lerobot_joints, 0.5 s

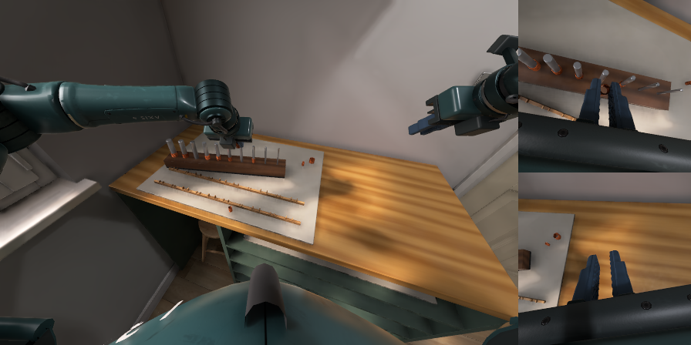R joints 126 79 -102 120 -99 76 42, 473 -349 232, 64 0 -76, 0 -100 0, 15. L joints 104 31 -99 105 -115 72 74, 555 78 137, 61 -7 -79, -10 -100 1, 12. Torso joints 265. Base. Head 1 42. Camera 113 2 418, 74 2 -67, 3 -100 0
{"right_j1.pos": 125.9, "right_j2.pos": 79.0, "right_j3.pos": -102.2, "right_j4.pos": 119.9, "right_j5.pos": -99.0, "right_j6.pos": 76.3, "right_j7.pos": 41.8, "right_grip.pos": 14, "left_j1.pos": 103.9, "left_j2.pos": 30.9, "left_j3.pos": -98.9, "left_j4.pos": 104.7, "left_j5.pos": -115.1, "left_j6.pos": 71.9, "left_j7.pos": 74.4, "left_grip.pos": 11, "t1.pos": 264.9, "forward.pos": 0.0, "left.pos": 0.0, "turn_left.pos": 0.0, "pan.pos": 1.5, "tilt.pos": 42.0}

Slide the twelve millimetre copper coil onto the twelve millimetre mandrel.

{"right_j1.pos": 125.9, "right_j2.pos": 79.0, "right_j3.pos": -102.2, "right_j4.pos": 119.9, "right_j5.pos": -99.0, "right_j6.pos": 76.3, "right_j7.pos": 41.8, "right_grip.pos": 14, "left_j1.pos": 102.4, "left_j2.pos": 28.7, "left_j3.pos": -98.7, "left_j4.pos": 98.2, "left_j5.pos": -114.9, "left_j6.pos": 69.8, "left_j7.pos": 70.6, "left_grip.pos": 0, "t1.pos": 264.9, "forward.pos": 0.0, "left.pos": 0.2, "turn_left.pos": 0.0, "pan.pos": 1.5, "tilt.pos": 42.0}
